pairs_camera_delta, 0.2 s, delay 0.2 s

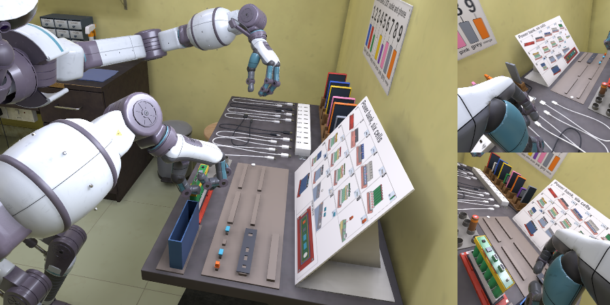R -54 91 792, 8 85 52, 95 -23 23, 5, tips 24 40 133, 26 77 135, 9 54 93. L 99 -220 1206, -25 93 28, -73 -37 57, 30, tips 21 -33 153, 30 -84 155, 6 -83 154. Base. Camera 578, 4 -87 -50

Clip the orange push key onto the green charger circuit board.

R: position x=+19 y=+46 z=-49 rotation rx=+2.0 ry=-23.9 rz=-13.6 grip=+1 thumb thumb_x=+0 thumb_y=+0 thumb_z=+0 middle middle_x=+0 middle_y=+0 middle_z=+0 | L: position x=+0 y=+0 z=+0 grip=+1 thumb thumb_x=+0 thumb_y=+0 thumb_z=+0 index index_x=+0 index_y=+0 index_z=+0 middle middle_x=+0 middle_y=+1 middle_z=+0 | base forward=+0 left=+0 turn_left=+0.0
